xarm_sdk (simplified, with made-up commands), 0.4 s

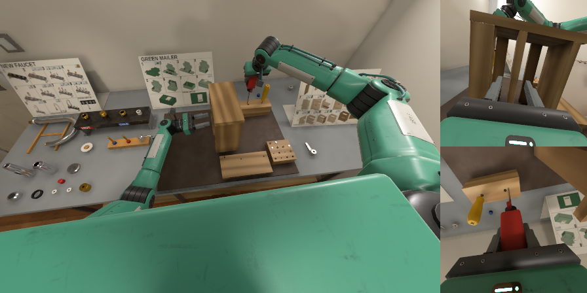R 778 -270 246, 49 0 -87, 2 100 1, 42. L 641 -20 139, 1 -99 14, -100 -1 0, 50. Base. Head -9 58. Camera 125 -12 706, 52 -8 -85, -15 -99 0
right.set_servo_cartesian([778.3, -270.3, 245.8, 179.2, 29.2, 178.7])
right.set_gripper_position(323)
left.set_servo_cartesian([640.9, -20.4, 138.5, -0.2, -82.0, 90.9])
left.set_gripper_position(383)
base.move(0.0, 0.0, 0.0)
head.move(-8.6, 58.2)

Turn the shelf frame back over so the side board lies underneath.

right.set_servo_cartesian([783.9, -282.9, 236.3, 179.5, 31.7, 178.9])
right.set_gripper_position(248)
left.set_servo_cartesian([639.2, -49.1, 143.9, 0.0, -82.0, 90.5])
